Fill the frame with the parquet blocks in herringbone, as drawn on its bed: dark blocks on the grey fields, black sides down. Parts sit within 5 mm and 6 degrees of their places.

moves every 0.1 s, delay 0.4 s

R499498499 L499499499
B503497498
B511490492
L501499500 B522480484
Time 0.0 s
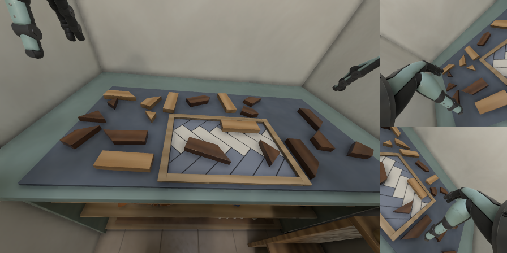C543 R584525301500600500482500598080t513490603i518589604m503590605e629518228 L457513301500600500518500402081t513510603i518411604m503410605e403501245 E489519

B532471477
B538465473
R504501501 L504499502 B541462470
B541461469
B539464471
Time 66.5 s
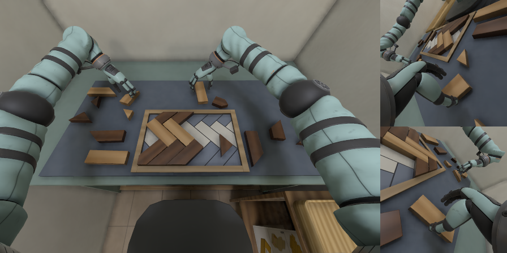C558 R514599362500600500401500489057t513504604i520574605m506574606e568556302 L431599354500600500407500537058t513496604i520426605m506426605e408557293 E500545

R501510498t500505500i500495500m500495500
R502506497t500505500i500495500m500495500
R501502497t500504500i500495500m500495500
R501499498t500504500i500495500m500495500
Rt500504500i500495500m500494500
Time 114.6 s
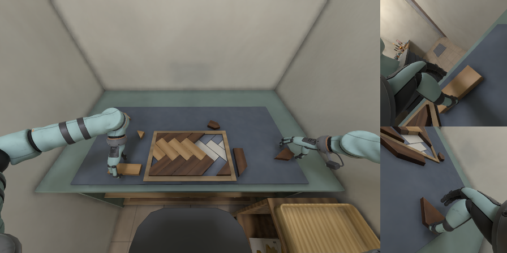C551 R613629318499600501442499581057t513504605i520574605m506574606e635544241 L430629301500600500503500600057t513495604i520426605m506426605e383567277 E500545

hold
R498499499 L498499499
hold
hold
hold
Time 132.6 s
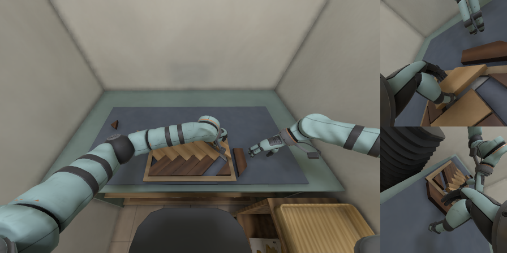C551 R575626312500600500400500503056t513505605i520574605m506574605e631551257 L535630330501600498429499430039t513488604i520436605m505436605e445589298 E500545

L494500499498500502500
L497501500495500505500
L500502502492500508500
L502502502490499510500
L502500501492499508500
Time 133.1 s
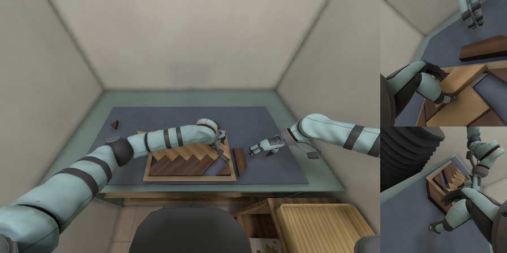C551 R575626312500600500400500503056t513505605i520574605m506574605e631551257 L533633330501600498430500429039t513488604i520436605m505436605e443591297 E500545

L501499500496500504500
L500498500
hold
hold
hold
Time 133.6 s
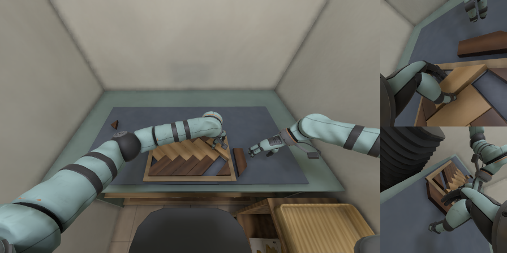C551 R575626312500600500400500503056t513505605i520574605m506574605e631551257 L533635330488598484432480430039t513488604i520436605m506436605e451586299 E500545

hold
R493499499 Lt501482497i499510498m500509498
R485500499 Lt500493499i500504499m500504499
R477500499 Lt500501500i500499500m500499500
R471500499 Lt500501500
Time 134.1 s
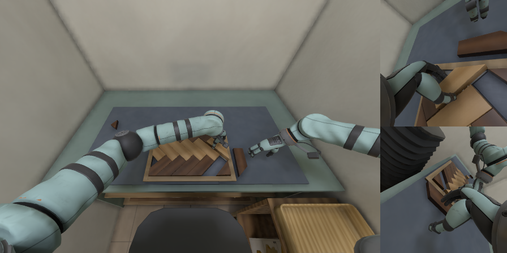C551 R575626312500600500400500503056t513505605i520574605m506574605e631551257 L533635331487598483432479430039t513488604i520436605m506436605e452586299 E500545

R470502499 L499496499t500501500i500498500m500498500
R473504499 L499494499t500501500i500497500m500498500
R481505499 L499491499t500504500i500494500m500495500
R490504499 L498488499t500502500i500497500m500496500
R496502499 L490484501t500506500i500493500m500492500
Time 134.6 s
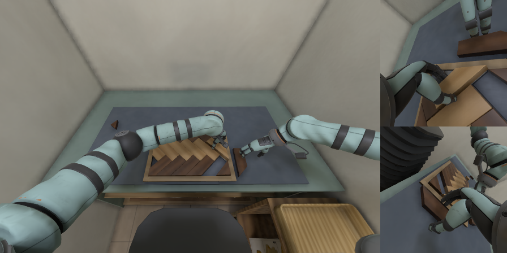C551 R565627312500600500400500503056t513505605i520574605m506574605e630554261 L533635331487598483432479430043t513490605i520435605m506435605e452586299 E500545

L479481504501499499500t500504500e479491507
L465485508501498499500
L452492511501497499500
R498498499 L443497513502496499500
L438498514502496499500
